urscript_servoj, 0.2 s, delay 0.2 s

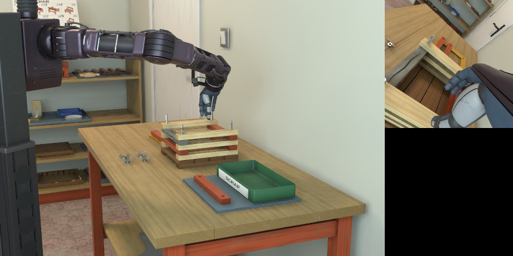R joints 91 81 -109 78 132 -55 -72, 446 -424 179, 0 1 -100, 63 77 1, 47, tips 13 10 105, 18 68 106, 3 69 106, -11 69 102, -23 71 92. Torso joints 712. Base. Camera -1029 -1426 544, 79 57 -23, 58 -81 -1
servoj([1.5817, 1.4069, -1.9017, 1.3543, 2.3001, -0.9543, -1.2552])
rq_move(108)
set_thumb([0.013, 0.010, 0.105])
set_index([0.018, 0.068, 0.106])
set_middle([0.003, 0.069, 0.106])
set_ring([-0.011, 0.069, 0.102])
set_little([-0.023, 0.071, 0.092])
set_torso([0.712])
set_base([0.000, 0.000, 0.0000])

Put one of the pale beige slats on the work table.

servoj([1.4717, 1.3675, -1.8984, 1.2526, 2.4024, -0.9637, -1.4564])
rq_move(106)
set_index([0.018, 0.069, 0.105])
set_base([0.000, 0.000, -0.0003])
